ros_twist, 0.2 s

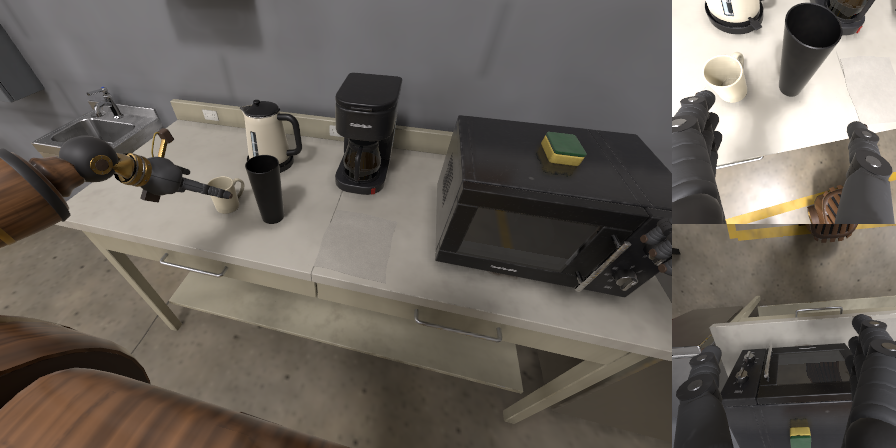R 436 -370 400, 0 0 -100, 0 100 0, 126, tips 0 -75 145, 23 74 147, 0 74 147, -23 74 147. L 589 469 222, 66 -23 -71, -24 -97 8, 126, tips 0 76 145, 23 -74 147, 0 -74 147, -23 -74 147. Camera 129 20 664, 68 17 -71, 25 -97 0

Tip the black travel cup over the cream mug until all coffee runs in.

right_twist: {linear: {x: 0.000, y: 0.000, z: 0.000}, angular: {x: 0.00, y: 0.00, z: 0.00}}
right_gripper: {position: 0.126}
right_thumb: {thumb_x: 0.000, thumb_y: 0.000, thumb_z: 0.000}
right_index: {index_x: 0.000, index_y: 0.000, index_z: 0.000}
right_middle: {middle_x: 0.000, middle_y: 0.000, middle_z: 0.000}
right_ring: {ring_x: 0.000, ring_y: 0.000, ring_z: 0.000}
left_twist: {linear: {x: 0.082, y: -0.061, z: -0.136}, angular: {x: -0.15, y: -0.71, z: -0.09}}
left_gripper: {position: 0.126}
left_thumb: {thumb_x: 0.000, thumb_y: -0.025, thumb_z: 0.010}
left_index: {index_x: 0.000, index_y: 0.015, index_z: 0.005}
left_middle: {middle_x: 0.000, middle_y: 0.015, middle_z: 0.005}
left_ring: {ring_x: 0.000, ring_y: 0.015, ring_z: 0.005}
